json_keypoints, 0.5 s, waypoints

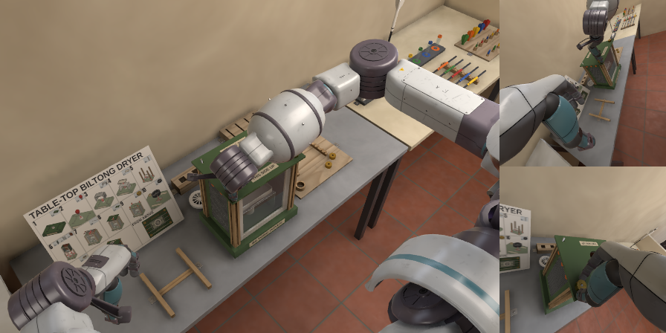R 605 124 299, 0 -1 -100, 71 -71 1, 9, tips 17 36 153, 25 76 155, 9 56 87. L 457 520 439, 0 0 -100, -70 71 0, 77, tips 21 -9 154, 30 -106 155, 6 -107 154. Base. Camera 11 572 1241, 50 -43 -75, -65 -76 0
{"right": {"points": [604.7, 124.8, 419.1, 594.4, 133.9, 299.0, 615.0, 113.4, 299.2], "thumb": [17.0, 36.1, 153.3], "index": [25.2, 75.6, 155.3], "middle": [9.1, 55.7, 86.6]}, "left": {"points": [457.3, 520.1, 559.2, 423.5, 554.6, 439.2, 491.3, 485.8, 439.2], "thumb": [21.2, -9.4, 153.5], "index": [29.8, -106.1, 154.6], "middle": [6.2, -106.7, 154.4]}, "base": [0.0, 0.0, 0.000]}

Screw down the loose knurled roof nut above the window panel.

{"right": {"points": [605.1, 124.8, 418.4, 593.2, 135.1, 298.3, 616.0, 112.2, 298.4], "thumb": [8.5, 35.7, 153.4], "index": [36.8, 77.3, 155.0], "middle": [9.1, 55.7, 85.8]}, "left": {"points": [457.3, 520.0, 559.0, 423.4, 554.5, 439.0, 491.3, 485.7, 439.0], "thumb": [21.2, -8.9, 153.5], "index": [29.8, -106.0, 154.6], "middle": [6.2, -107.1, 154.5]}}
